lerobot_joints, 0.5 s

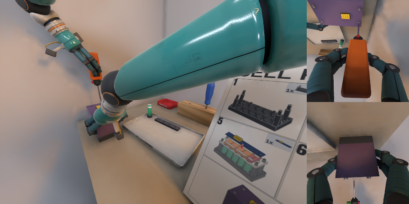R joints 100 -10 -95 61 64 -28 -52, 369 379 54, 20 68 -71, -96 28 0, 74, tips 0 -48 145, 12 43 146, -12 43 147. L joints 127 29 119 105 95 85 -32, 433 512 244, 51 -17 -84, 30 95 -1, 35, tips 0 25 145, 12 -27 146, -12 -27 146. Torso joints 473. Base. Head 33 20. Camera 185 50 265, 79 51 -34, 54 -84 0
{"right_j1.pos": 99.9, "right_j2.pos": -10.0, "right_j3.pos": -95.1, "right_j4.pos": 61.3, "right_j5.pos": 63.8, "right_j6.pos": -28.1, "right_j7.pos": -51.8, "right_grip.pos": 58, "right_thumb_x.pos": 0.0, "right_thumb_y.pos": -47.9, "right_thumb_z.pos": 145.5, "right_index_x.pos": 11.5, "right_index_y.pos": 42.7, "right_index_z.pos": 146.4, "right_middle_x.pos": -11.5, "right_middle_y.pos": 42.6, "right_middle_z.pos": 146.5, "left_j1.pos": 126.6, "left_j2.pos": 29.0, "left_j3.pos": 119.3, "left_j4.pos": 104.9, "left_j5.pos": 95.0, "left_j6.pos": 85.4, "left_j7.pos": -31.8, "left_grip.pos": 28, "left_thumb_x.pos": 0.0, "left_thumb_y.pos": 25.4, "left_thumb_z.pos": 145.2, "left_index_x.pos": 11.5, "left_index_y.pos": -27.1, "left_index_z.pos": 146.4, "left_middle_x.pos": -11.5, "left_middle_y.pos": -27.0, "left_middle_z.pos": 146.2, "t1.pos": 472.5, "forward.pos": 0.0, "left.pos": 0.0, "turn_left.pos": 0.0, "pan.pos": 33.0, "tilt.pos": 19.9}

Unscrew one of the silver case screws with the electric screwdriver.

{"right_j1.pos": 100.2, "right_j2.pos": -9.9, "right_j3.pos": -95.0, "right_j4.pos": 61.6, "right_j5.pos": 63.5, "right_j6.pos": -28.4, "right_j7.pos": -51.6, "right_grip.pos": 46, "right_thumb_x.pos": 0.0, "right_thumb_y.pos": -14.1, "right_thumb_z.pos": 138.8, "right_index_x.pos": 11.5, "right_index_y.pos": 13.3, "right_index_z.pos": 140.6, "right_middle_x.pos": -11.5, "right_middle_y.pos": 14.3, "right_middle_z.pos": 140.7, "left_j1.pos": 126.3, "left_j2.pos": 28.9, "left_j3.pos": 119.6, "left_j4.pos": 105.0, "left_j5.pos": 95.2, "left_j6.pos": 85.0, "left_j7.pos": -32.0, "left_grip.pos": 16, "left_thumb_x.pos": 0.0, "left_thumb_y.pos": -3.8, "left_thumb_z.pos": 133.0, "left_index_x.pos": 11.5, "left_index_y.pos": -0.5, "left_index_z.pos": 137.5, "left_middle_x.pos": -11.5, "left_middle_y.pos": -1.4, "left_middle_z.pos": 137.5, "t1.pos": 472.1, "forward.pos": -0.1, "left.pos": 0.2, "turn_left.pos": 0.0, "pan.pos": 32.9, "tilt.pos": 19.9}
